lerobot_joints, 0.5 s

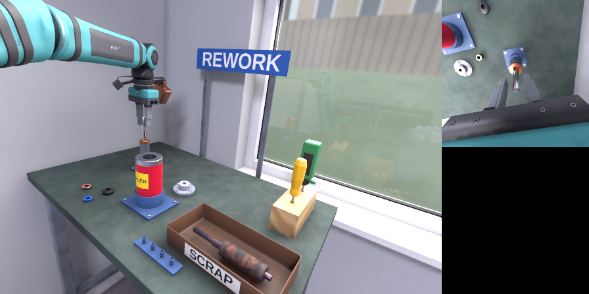R joints -51 22 70 0 87 26, 578 640 968, 0 0 -100, -42 91 0, 32. Camera 415 -178 1168, 49 81 -32, 87 -49 9
{"j1.pos": -51.1, "j2.pos": 22.4, "j3.pos": 69.8, "j4.pos": -0.2, "j5.pos": 87.4, "j6.pos": 26.4, "grip.pos": 29}

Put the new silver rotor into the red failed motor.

{"j1.pos": -51.1, "j2.pos": 22.4, "j3.pos": 71.4, "j4.pos": -0.2, "j5.pos": 85.8, "j6.pos": 26.4, "grip.pos": 29}
